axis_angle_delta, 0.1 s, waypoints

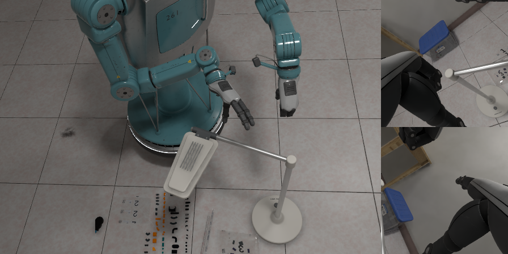R 471 -98 678, 49 -40 -78, 80 -15 58, 96, tips 15 -12 123, 27 143 97, 4 153 102. L 554 36 676, -9 6 -99, -81 58 11, 38, tips 15 12 123, 20 -41 64, 5 -40 64. Camera 916 -558 1665, -45 31 -84, 68 72 -11

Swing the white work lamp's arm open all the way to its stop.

right position: 0.0 0.0 -4.0; rotation: 0.97 -0.20 -0.15 0.6; thumb: 0.0 0.0 0.0; index: 0.0 0.0 0.0; middle: 0.0 0.0 0.0
left position: 0.0 0.0 -3.5; rotation: -0.27 -0.94 0.20 0.9; gripper: 3.7; thumb: 0.0 0.0 0.0; index: 0.0 0.0 0.0; middle: 0.0 0.1 0.0
